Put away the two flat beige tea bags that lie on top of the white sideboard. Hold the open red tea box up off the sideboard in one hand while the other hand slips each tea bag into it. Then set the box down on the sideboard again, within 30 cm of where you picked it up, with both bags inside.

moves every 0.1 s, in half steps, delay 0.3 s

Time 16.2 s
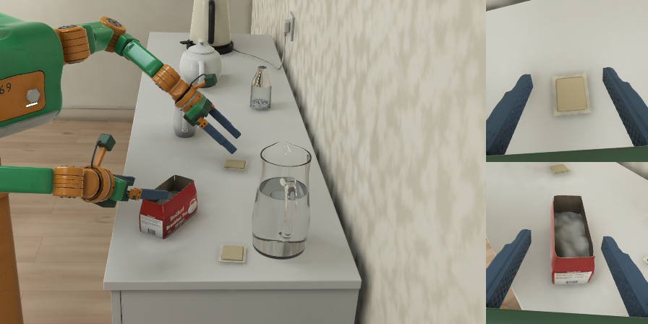C527 R459674565550544575583500444080e378642517 L504686646574567491488500401080e420628679

hold
hold
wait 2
R496498499
hold
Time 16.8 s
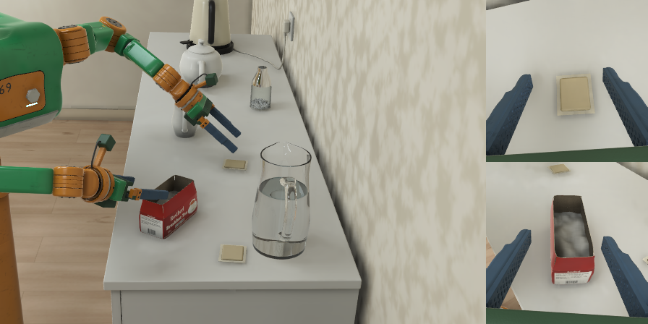C527 R459674565550544575583500444080e378642517 L504686646574567492489500401080e420628679

hold
R501506504498500500500 L496512497500500500497e500512498
R506514509 L497524493e505520495
R513524515498498502500 L500536492500502500500e512522492
R517534518 L498546491500504500497
R517536519 L497542495
R513536519498500500500 L496534497500500502497
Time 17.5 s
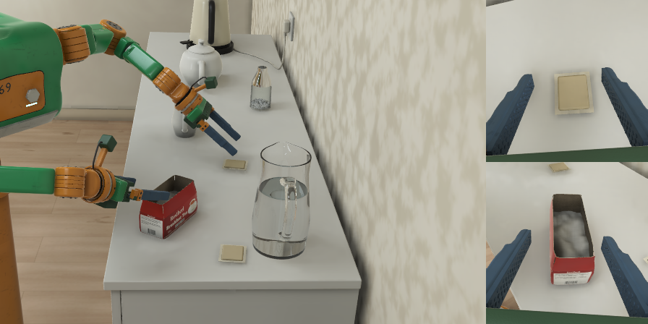C527 R460676566550544574583500444080e380642520 L504689645574567492489500401077e421631678

R507536516 L496522501e519496496
R508536514 L498512500500500500497e527476499
R508536514 L496506497e523480498
R508534514
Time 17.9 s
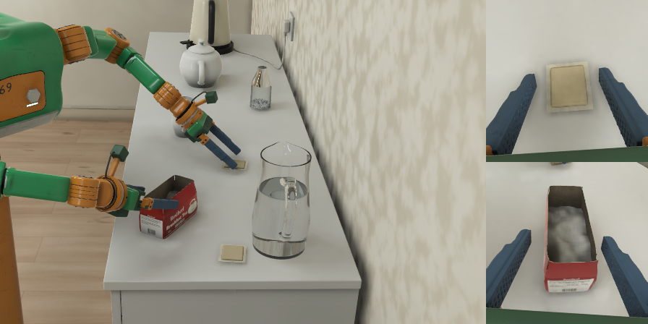C527 R464684571549545574584500445080e385645527 L505698644574567491488500401071e423634676

R504526511
R502516509
R499508504
L498498500500500500497
